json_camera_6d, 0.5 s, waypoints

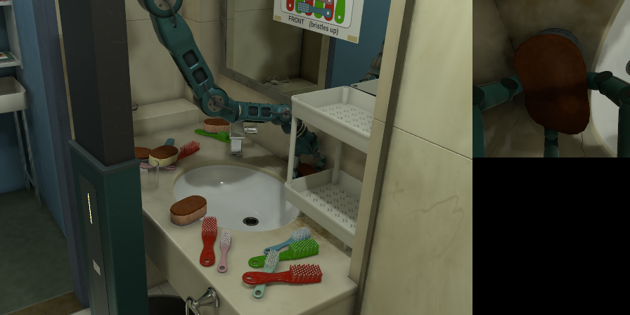R 243 46 1781, 11 81 57, -98 0 19, 71, tips 0 -41 152, 40 23 152, -38 22 152. Base. Camera 855, 3 -90 -43
{"arm": {"position": [0.243, 0.046, 1.781], "rotation": [-0.154, 0.580, -0.800, -0.982, 0.001, 0.189], "gripper": 0.071, "thumb": [0.000, -0.041, 0.152], "index": [0.040, 0.023, 0.152], "middle": [-0.038, 0.022, 0.152]}, "base": [0.000, 0.000, 0.000]}

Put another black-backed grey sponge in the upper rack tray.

{"arm": {"position": [0.234, -0.026, 1.735], "rotation": [-0.274, 0.535, -0.800, -0.955, -0.052, 0.292], "gripper": 0.062, "thumb": [0.000, -0.040, 0.152], "index": [0.037, 0.022, 0.152], "middle": [-0.037, 0.021, 0.152]}, "base": [0.000, 0.000, 0.000]}
